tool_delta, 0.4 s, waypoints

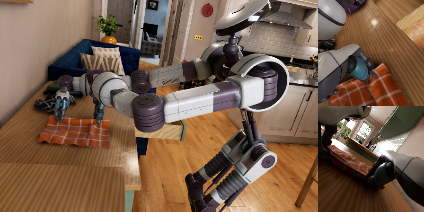R -439 576 1146, 7 82 -57, 12 -57 -81, 0, tips 20 45 154, 31 61 155, 4 59 154. L -244 578 1176, 7 93 -37, 15 -37 -91, 0, tips 21 -45 153, 31 -63 155, 4 -57 153. Base. Camera 1436, 5 35 93, 99 -15 0

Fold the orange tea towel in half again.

R499499498500500500505t501493498i499517500m500520501 L500496498500500500507t501507498i499484500m501475502 B500500500
